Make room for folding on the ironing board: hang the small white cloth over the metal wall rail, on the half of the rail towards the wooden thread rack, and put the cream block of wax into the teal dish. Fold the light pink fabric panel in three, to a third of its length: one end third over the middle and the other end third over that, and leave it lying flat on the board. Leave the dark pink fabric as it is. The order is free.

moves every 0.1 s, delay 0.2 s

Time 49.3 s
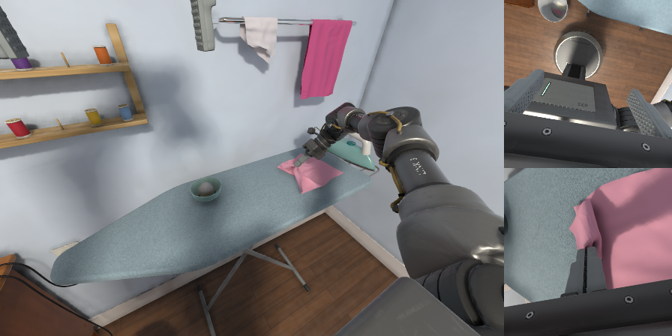C536 R549619420437577497563554556001e585550353 L477504291500600500588500548110e436469236

R513510513505501495500
R508514508504501496500
R505514504503500497514
R502508501502500498500
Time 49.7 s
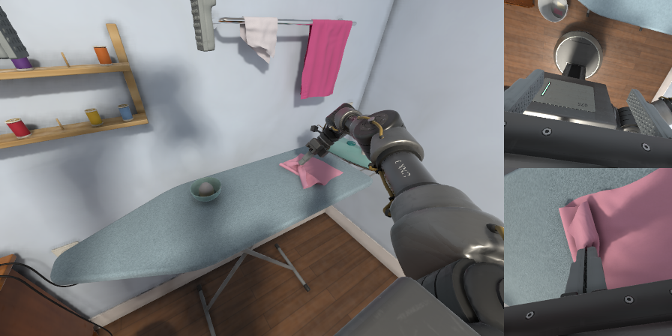C536 R555623427443582503567544560001e580554355 L477504291500600500588500548110e436469236

hold
hold
R499500500
hold
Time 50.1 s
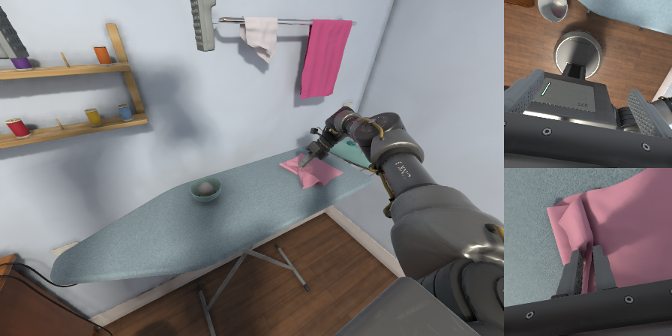C536 R556625427444583504567542561015e580554355 L477504291500600500588500548110e436469236

hold
hold
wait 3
R505491499
R511483499
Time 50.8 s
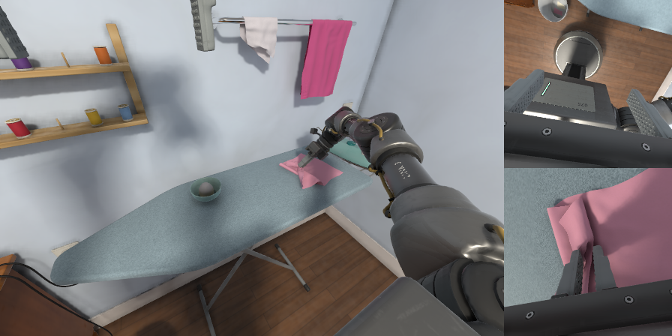C536 R556625427444583504567542561015e580554355 L477504291500600500588500548110e436469236

R515479500501500500500
R518482502502500498503
R525488508507499495500
R531495513512499493500
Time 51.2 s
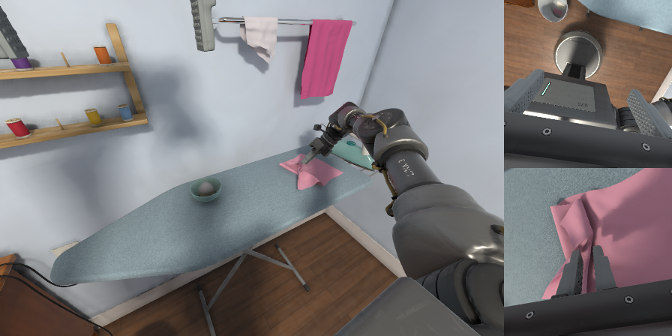C536 R560619427444583505568542561015e582550354 L477504291500600500588500548110e436469236

R538499516514499491500e512499497
R541499517515499490504e510502497
R540499518515499490500e510503497
R536499516514499491500e513503496
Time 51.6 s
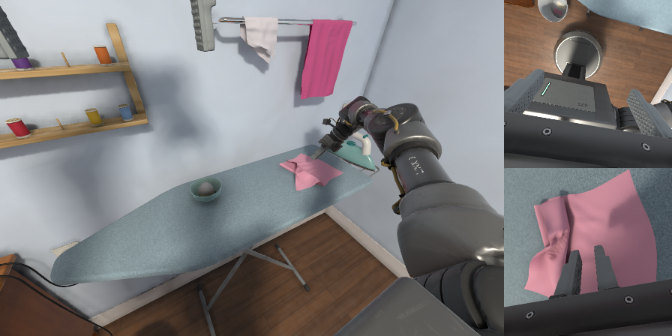C536 R574617433454587518570523567022e587549353 L477504291500600500588500548110e436470236

R528499513511500493500e511502496
R520499508508500495500e510501496
R509499504e505500498
R503500501e502500499
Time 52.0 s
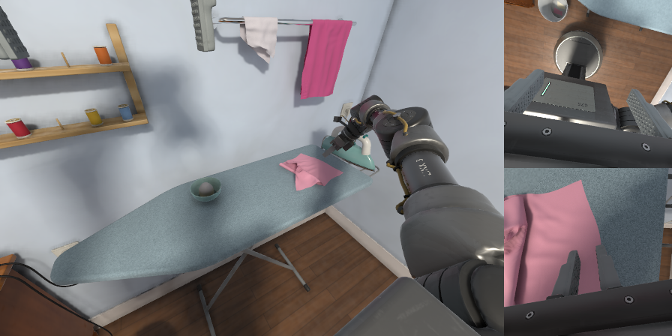C536 R588616439463587533571503570022e591550351 L477504291500600500588500548110e436469236

hold
hold
hold
hold
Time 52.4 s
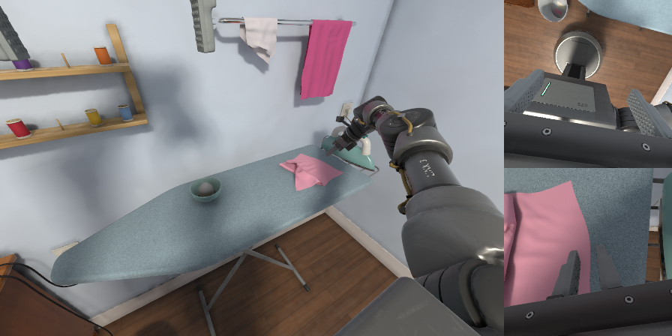C536 R589616439464587535571500571022e592550351 L477504291500600500588500548110e436469236

R494498495498504499500
R486496490496508498500e510488494
R477492483494512498500e517488491
R473490478492514497500e517488490
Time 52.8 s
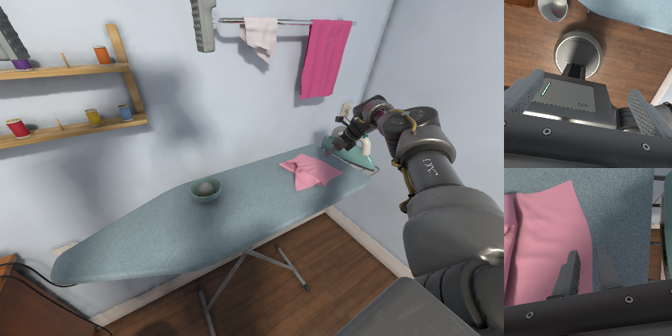C536 R587616438467588535575501567022e594547349 L477504291500600500588500548110e436469236

R471489476491515497500
R470491476491516496500
R469494476491517496500
R469496475491517496503
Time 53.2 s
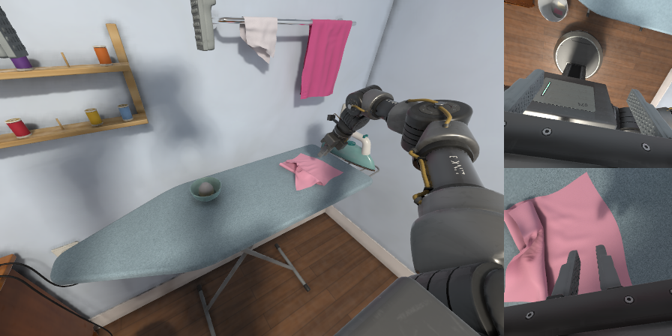C536 R577612430477592531586504551022e599544347 L477504291500600500588500548110e436470236

R470497476491516497500e488490504
R469498476491516497505e483489506
R470500475491517497500e480487507
R470501475491517497500e478488507
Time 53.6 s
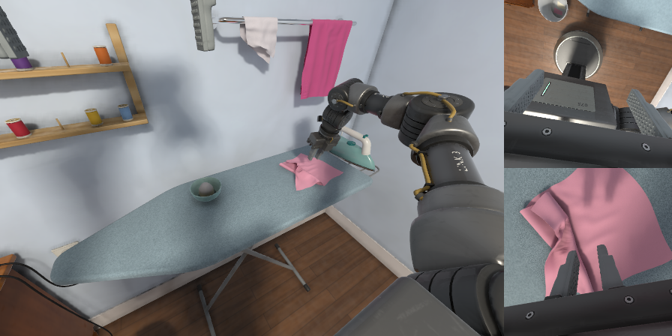C536 R564611420488596524596504529027e597540347 L477504291500600500588500548110e436470236

R471502476491516497500e475487507
R473503478492514497503e475487506
R479501483494511498500
R486501489496508498500
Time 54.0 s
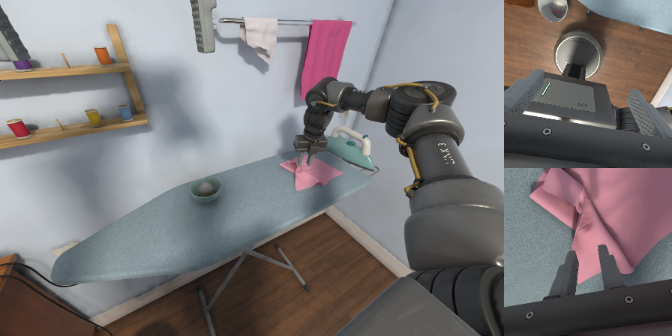C536 R552611410497599513600502505030e588535350 L477504291500600500588500548110e436469236

R493501494
R498500498499501500500
hold
R500500500
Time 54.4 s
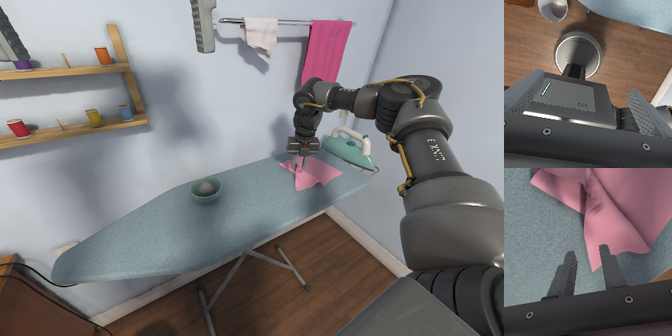C536 R547612406501600509600500496030e582533351 L477504291500600500588500548110e436469236

R500502500
R500509500499501500500
R501518500498502500500
R501526501498502500500
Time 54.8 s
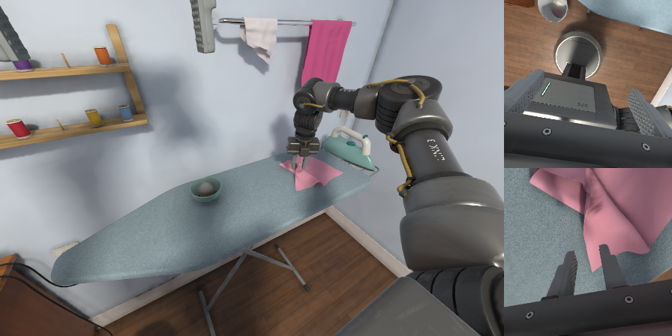C536 R547613406500600508600500495030e582534352 L477504291500600500588500548110e436469236

R501528502498502500500
R501523501
R500516500
R500511499500501501500
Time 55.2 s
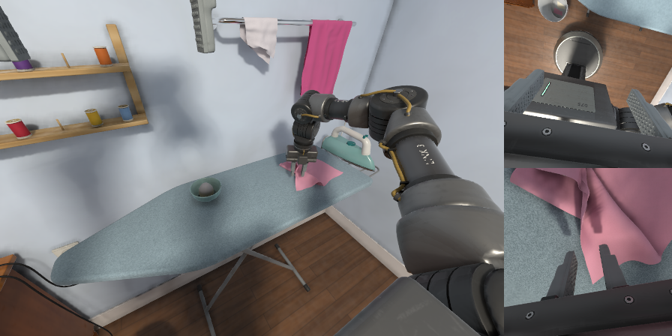C536 R547624406501600505600500492030e580540353 L477504291500600500588500548110e436469236

R500510499
R500509500500500500500
R500509500
R500506500
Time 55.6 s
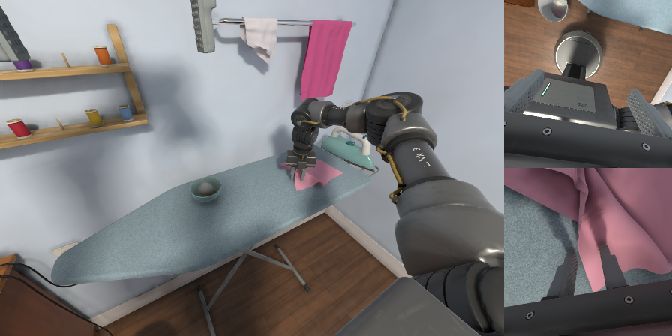C536 R547628406500600505600501492030e580542354 L477504291500600500588500548110e436469236

R500504500500500500494
hold
hold
hold
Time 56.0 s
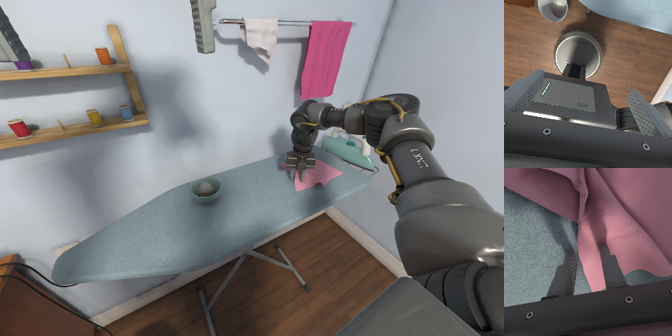C536 R548629406501600505600499492025e580543355 L477504291500600500588500548110e436469237

R499505500500500501493
hold
R498505500500500501491
R498505500500500501491
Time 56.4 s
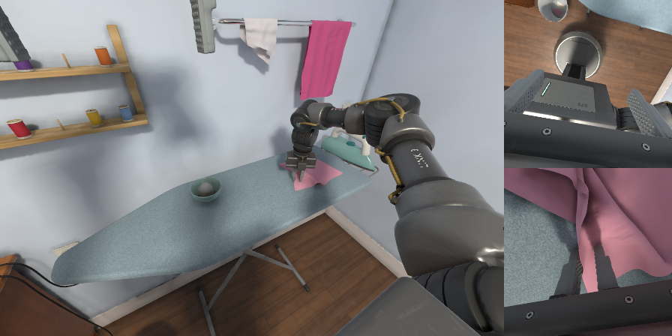C536 R548629406501600505600500492018e580543355 L477504291500600500588500548110e436469237

R498505501500500501503
hold
R498505500500500500497
R499505500500500500494
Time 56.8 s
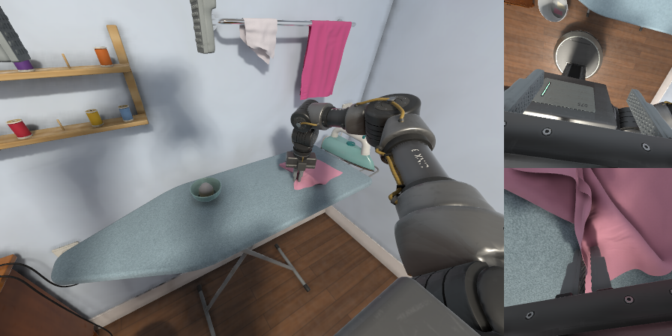C536 R547629407501600505600500492012e580543355 L477504291500600500588500548110e436469237

hold
R499505501499500501505
R499505501499500501495
hold
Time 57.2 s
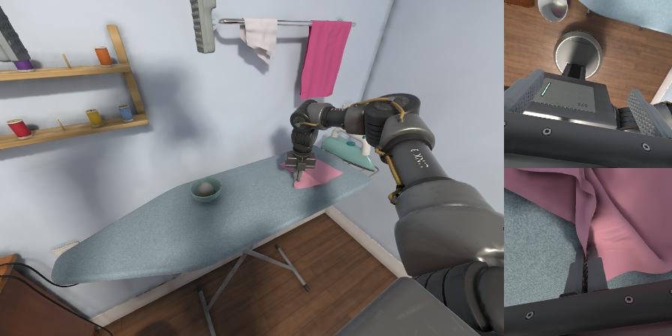C536 R547629406501600505600500492006e580543355 L477504291500600500588500548110e436469237

hold
hold
hold
hold
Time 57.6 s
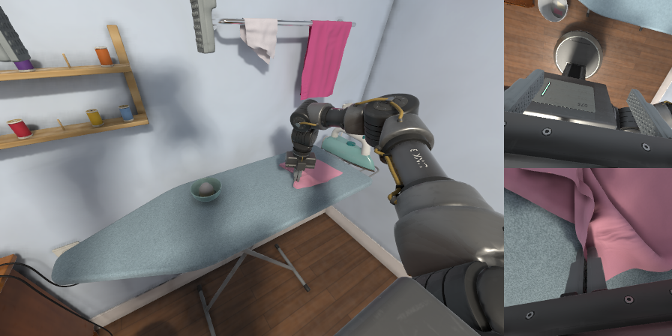C536 R547629406500600505600500491002e579543355 L477504291500600500588500548110e436469237

hold
hold
hold
R499500497
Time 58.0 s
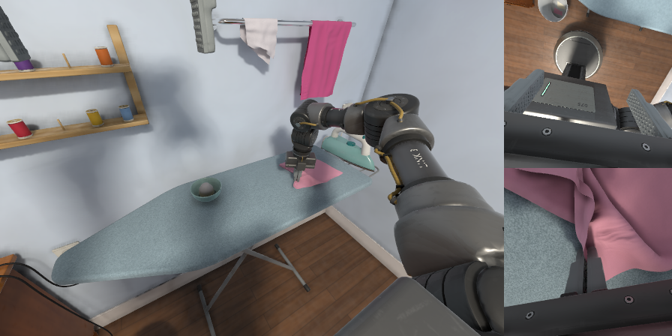C536 R547629406500600505600500491002e579543355 L477504291500600500588500548110e436470237

R497495493500499500500
R496492491500497500500
R496492490500494500500
R496495489500489500500
R495498488500485500500
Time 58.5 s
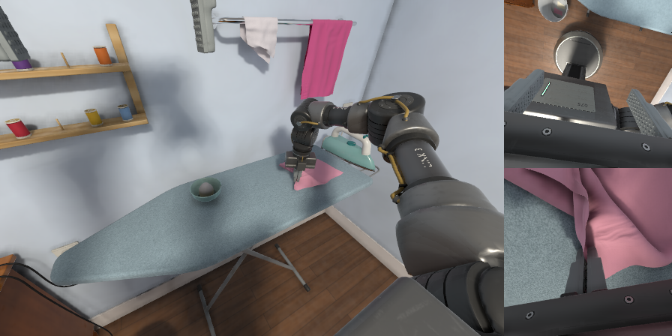C536 R546627403500600505600500494002e582541353 L477504291500600500588500548110e436469236

R495500487500483500500e507493496
R495501487500482501500
R494500486500481501500
R494499486500481500500
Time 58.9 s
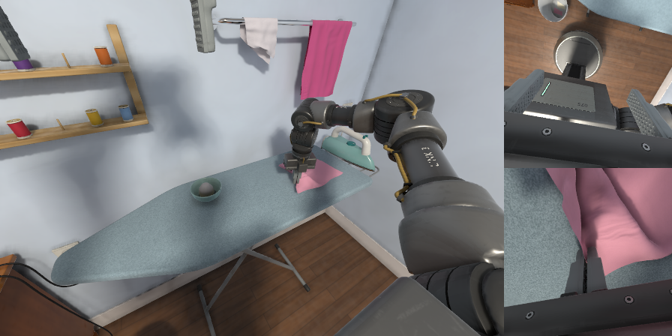C536 R544626398499600505599500516002e585539352 L477504291500600500588500548110e436470236

R494499485500481500500
R495500485500482500500
R495501486500482500500
R495500487500482500500
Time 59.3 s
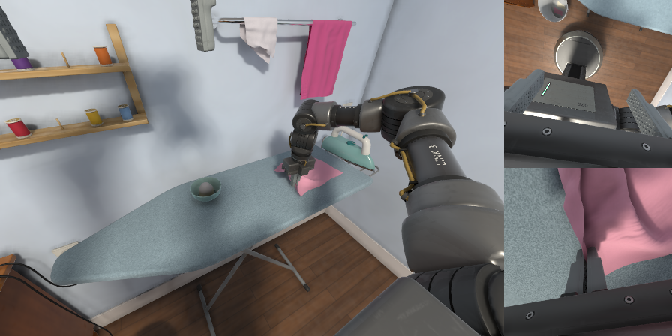C536 R542626393498600505592500539002e587538351 L477504291500600500588500548110e436470236

R495500487499483500500
R495500488499484500500
R496500490500488500500
R498500493500492500500
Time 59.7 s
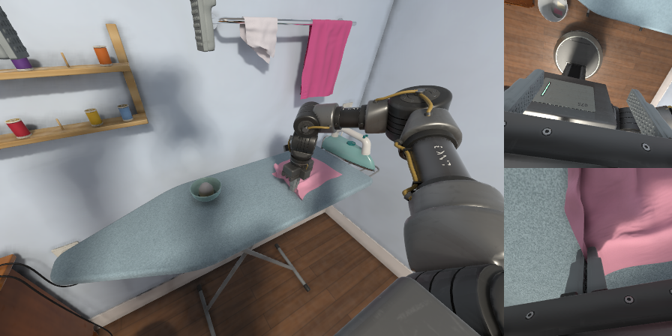C536 R540626388497600504579500561002e588537350 L477504291500600500588500548110e436469236

hold
hold
hold
R499500500
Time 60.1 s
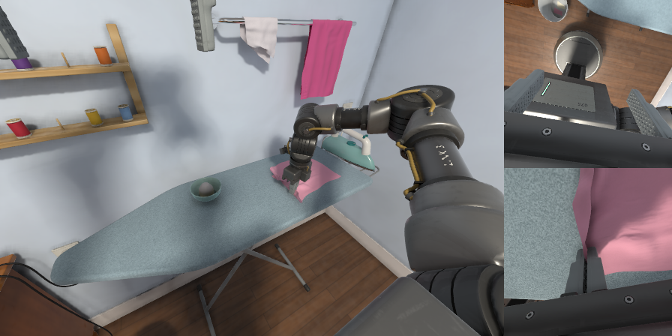C536 R539626385496600503571500570002e589537350 L477504291500600500588500548110e436470236

hold
hold
R499503499
R498506498501499500529
R498505498
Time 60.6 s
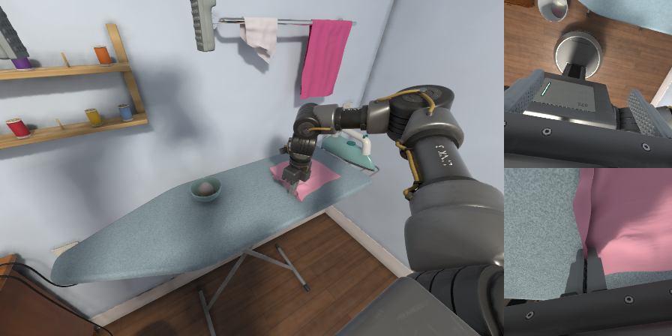C536 R539626385496600503571501570002e589537350 L477504291500600500588500548110e436469236

R499502499500500500500
hold
hold
hold
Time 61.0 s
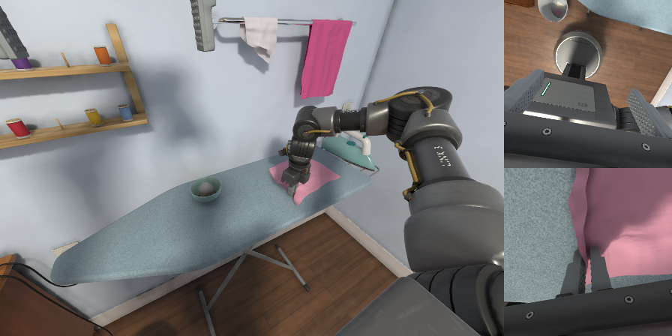C536 R538628384496600503571500571023e589538350 L477504291500600500588500548110e436469236

R500498500
R500491500
R500483500
R496476502501500501500
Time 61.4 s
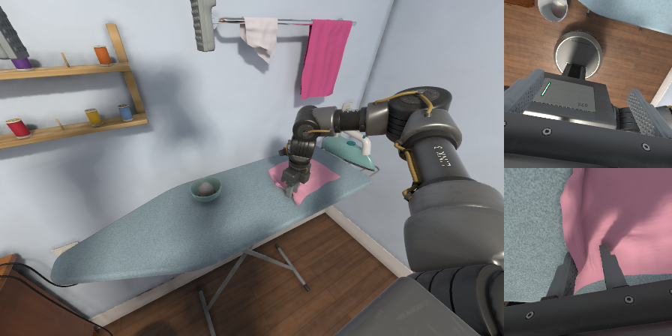C536 R538627384496600503571500571031e589538350 L477504291500600500588500548110e436469236

R492473505501500502500e496483497
R484473511503500503500e491484499
R479476515504500503500
R480482514504500503500
